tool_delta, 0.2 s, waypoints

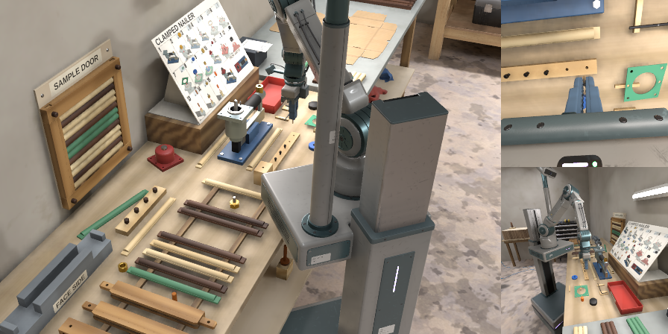R 134 1086 1762, 0 100 0, 42 0 91, 3. Base. Camera 1179, 0 59 81, 100 1 0

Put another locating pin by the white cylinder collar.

R516475455500500500497 B500500500
